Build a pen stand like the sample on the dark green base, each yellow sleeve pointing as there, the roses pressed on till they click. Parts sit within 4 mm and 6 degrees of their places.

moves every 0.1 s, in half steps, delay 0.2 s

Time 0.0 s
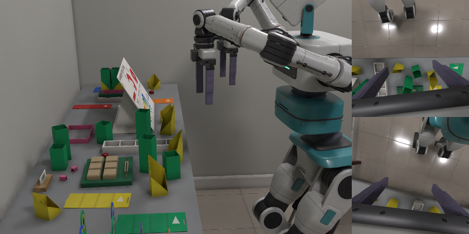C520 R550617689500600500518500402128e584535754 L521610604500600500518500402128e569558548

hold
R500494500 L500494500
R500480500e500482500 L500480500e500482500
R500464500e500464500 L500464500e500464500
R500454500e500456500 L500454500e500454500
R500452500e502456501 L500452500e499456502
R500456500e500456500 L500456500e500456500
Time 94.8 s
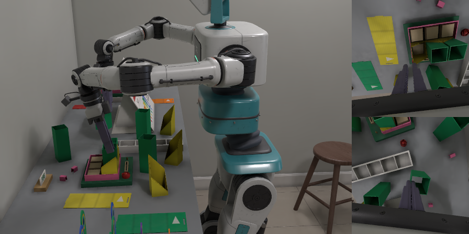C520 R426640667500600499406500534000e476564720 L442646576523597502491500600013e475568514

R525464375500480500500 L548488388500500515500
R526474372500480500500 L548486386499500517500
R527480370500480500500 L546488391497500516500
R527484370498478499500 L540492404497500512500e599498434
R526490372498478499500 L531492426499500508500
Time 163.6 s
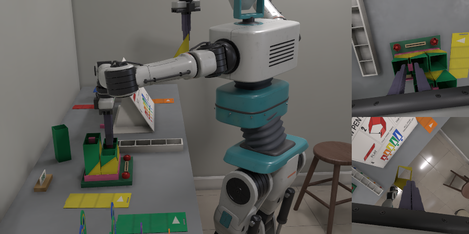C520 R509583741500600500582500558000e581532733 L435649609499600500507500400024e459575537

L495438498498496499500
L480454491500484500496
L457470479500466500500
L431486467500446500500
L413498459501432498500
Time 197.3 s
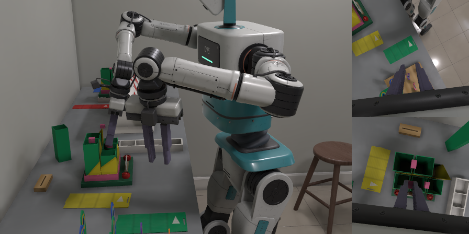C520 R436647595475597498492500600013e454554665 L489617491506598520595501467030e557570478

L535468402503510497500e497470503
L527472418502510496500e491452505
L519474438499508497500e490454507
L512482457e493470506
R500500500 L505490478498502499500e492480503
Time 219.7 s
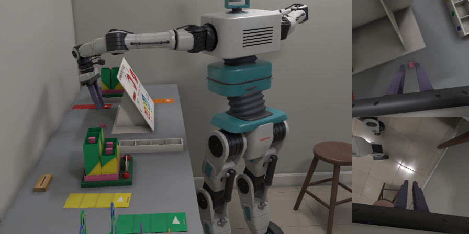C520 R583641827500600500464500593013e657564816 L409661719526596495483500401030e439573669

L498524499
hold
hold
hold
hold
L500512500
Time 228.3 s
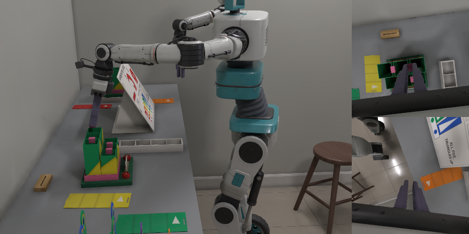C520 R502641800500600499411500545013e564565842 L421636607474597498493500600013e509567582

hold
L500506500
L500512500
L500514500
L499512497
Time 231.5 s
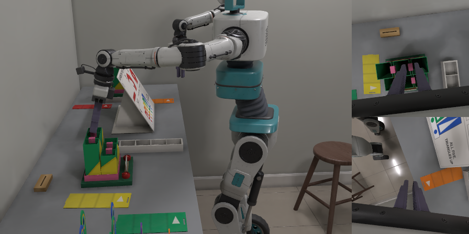C520 R502641800500600499411500545013e564565842 L422637607474597498492500600024e510568582

L552502556500500489500
L567510576501500487500
L579514588502500486500
L585516594502500486500e490492507
L589518596503500484500e481486513
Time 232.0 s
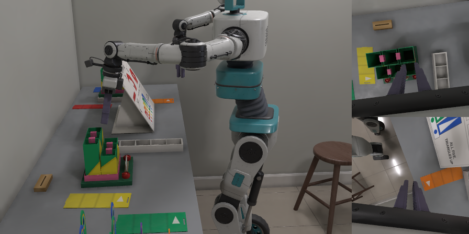C520 R502641800500600499411500545013e564565842 L435636621482598498492500600024e510568582

L589518596503500484500
L581516588502500486500
L573512578502500486500
L558506563501500487500
L539502546501500492500
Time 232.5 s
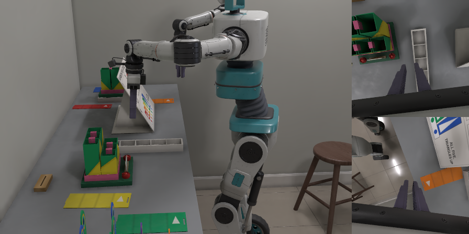C520 R502641800500600500411500545013e564565842 L455640644493600499492500600024e505566585

L524502526
L510502511502500496500
L501500503
hold
hold
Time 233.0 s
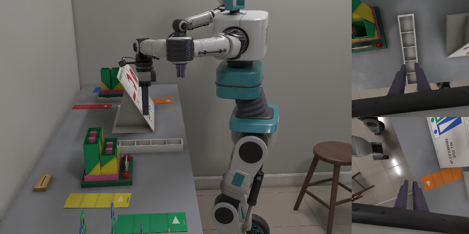C520 R502641800500600500411500545013e564565842 L465641655500600500492500600024e500565589

hold
hold
hold
hold
hold
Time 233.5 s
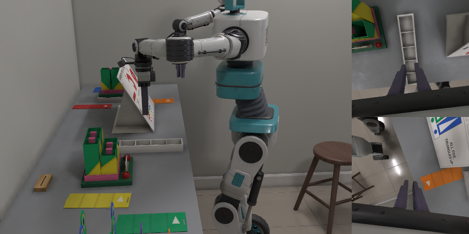C520 R502641800500600499411500545013e564565842 L465641655500600500492500600024e500565589

hold
hold
hold
hold
hold
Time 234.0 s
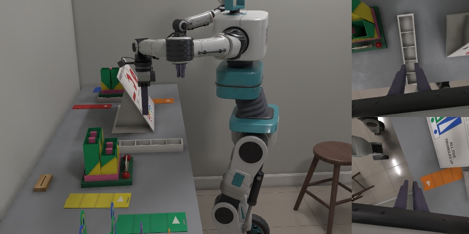C520 R502641800500600499411500545013e564565842 L465641655500600500492500600024e500565589

done
